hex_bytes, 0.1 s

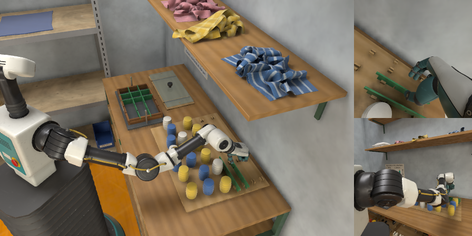R 280 1017 886, 8 100 4, 93 -9 35, 34, tips 15 22 125, 24 71 126, 7 71 125, -10 40 66, -21 39 59. Base. Camera 1116, 0 65 76, 100 0 0

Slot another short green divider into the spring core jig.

7D280E83A800800800A71800800800800800800800800800800800800800800800800800800
